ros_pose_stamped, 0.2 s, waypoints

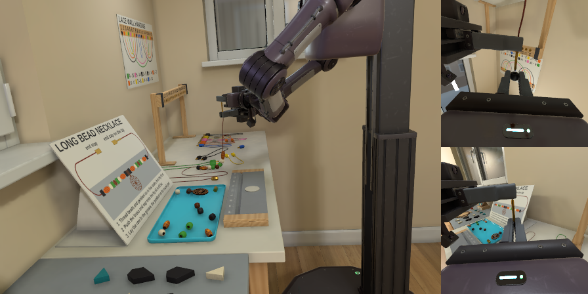R 431 -175 216, 71 71 0, 71 -71 -1, 4. L 432 -170 280, 71 -71 0, 71 71 0, 17. Base. Camera 305 1141 417, 11 -96 -24, -99 -9 -8
right_pose: {position: {x: 0.4315, y: -0.1750, z: 0.2163}, orientation: {x: -0.654, y: -0.267, z: -0.653, w: 0.274}}
right_gripper: {position: 0.0038}
left_pose: {position: {x: 0.4322, y: -0.1696, z: 0.2801}, orientation: {x: 0.271, y: 0.653, z: -0.270, w: 0.653}}
left_gripper: {position: 0.0168}
base: {forward: 0.0000, left: 0.0000, turn_left: 0.000}

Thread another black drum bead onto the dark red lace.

right_pose: {position: {x: 0.4316, y: -0.1750, z: 0.2163}, orientation: {x: -0.654, y: -0.267, z: -0.653, w: 0.274}}
right_gripper: {position: 0.0000}
left_pose: {position: {x: 0.4321, y: -0.1695, z: 0.2801}, orientation: {x: 0.271, y: 0.653, z: -0.270, w: 0.653}}
left_gripper: {position: 0.0094}
base: {forward: -0.0001, left: 0.0002, turn_left: 0.000}
